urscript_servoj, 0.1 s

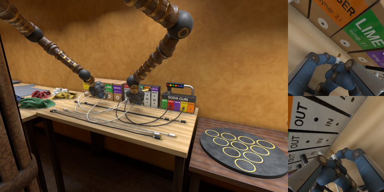R joints 36 76 -135 97 0 -40 -48, 739 -115 56, 65 25 -72, -76 22 -61, 0, tips 0 21 145, 14 0 177, 0 -25 105, -15 0 178. L joints 41 76 -134 99 11 -50 -75, 739 203 58, 65 -3 -76, 76 -4 65, 0, tips 0 -21 146, 12 -2 174, 0 24 104, -16 2 178. Torso joints 525. Base. Camera -224 -607 429, 88 39 -29, 41 -91 1
servoj([0.6340, 1.3216, -2.3562, 1.6927, 0.0078, -0.6984, -0.8418]) # right
rq_move(255) # right
set_thumb([0.000, 0.021, 0.145]) # right
set_index([0.014, 0.000, 0.177]) # right
set_middle([0.000, -0.025, 0.105]) # right
set_ring([-0.015, 0.000, 0.178]) # right
servoj([0.7137, 1.3307, -2.3323, 1.7284, 0.1846, -0.8656, -1.3016]) # left
rq_move(255) # left
set_thumb([0.000, -0.021, 0.146]) # left
set_index([0.012, -0.002, 0.174]) # left
set_middle([0.000, 0.024, 0.104]) # left
set_ring([-0.016, 0.002, 0.178]) # left
set_torso([0.525])
set_base([0.000, 0.000, 0.0000])

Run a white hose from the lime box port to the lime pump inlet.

servoj([0.6182, 1.2994, -2.3396, 1.6106, 0.0164, -0.6403, -0.8515]) # right
set_thumb([0.000, 0.027, 0.137]) # right
set_index([-0.002, 0.001, 0.167]) # right
set_middle([0.000, -0.025, 0.112]) # right
set_ring([0.002, 0.000, 0.168]) # right
servoj([0.7226, 1.2796, -2.2825, 1.6485, 0.2002, -0.8251, -1.3777]) # left
set_thumb([0.000, -0.027, 0.139]) # left
set_index([-0.004, -0.001, 0.164]) # left
set_middle([0.000, 0.026, 0.112]) # left
set_ring([0.002, 0.001, 0.167]) # left
set_base([0.000, 0.000, -0.0005])
